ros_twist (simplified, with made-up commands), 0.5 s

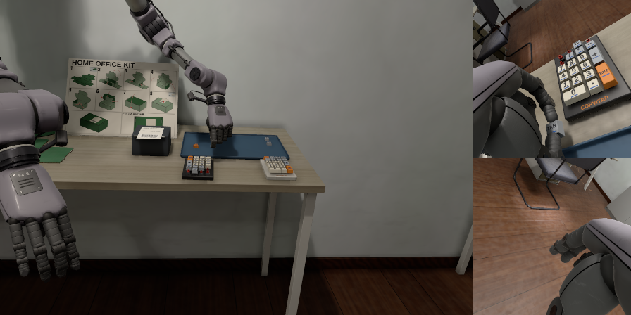R 611 -158 93, 0 0 -100, 100 0 0, 96, tips 15 -12 123, 26 105 124, 5 106 125, -16 106 122, -40 102 103. L 323 446 49, 0 0 -100, -88 48 0, 3, tips 15 -32 108, 22 -58 110, 5 -43 70, -11 -40 63, -27 -38 57. Base. Camera 1139 -298 460, -64 67 -38, 70 71 6

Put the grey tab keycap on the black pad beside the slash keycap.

right_twist: {linear: {x: 0.000, y: 0.000, z: 0.000}, angular: {x: 0.00, y: 0.00, z: 0.00}}
right_gripper: {position: 0.096}
right_thumb: {thumb_x: 0.000, thumb_y: 0.000, thumb_z: 0.000}
right_index: {index_x: 0.000, index_y: 0.000, index_z: 0.000}
right_middle: {middle_x: 0.000, middle_y: 0.000, middle_z: 0.000}
right_ring: {ring_x: 0.000, ring_y: 0.000, ring_z: 0.000}
right_little: {little_x: 0.000, little_y: 0.000, little_z: 0.000}
left_twist: {linear: {x: 0.140, y: -0.196, z: -0.004}, angular: {x: 0.00, y: 0.00, z: -0.06}}
left_gripper: {position: 0.001}
left_thumb: {thumb_x: 0.000, thumb_y: 0.000, thumb_z: 0.000}
left_index: {index_x: 0.000, index_y: 0.000, index_z: 0.000}
left_middle: {middle_x: 0.000, middle_y: 0.000, middle_z: 0.000}
left_ring: {ring_x: 0.000, ring_y: 0.000, ring_z: 0.000}
left_little: {little_x: 0.000, little_y: 0.000, little_z: 0.000}
cmd_vel: {linear: {x: 0.000, y: 0.000}, angular: {z: 0.000}}
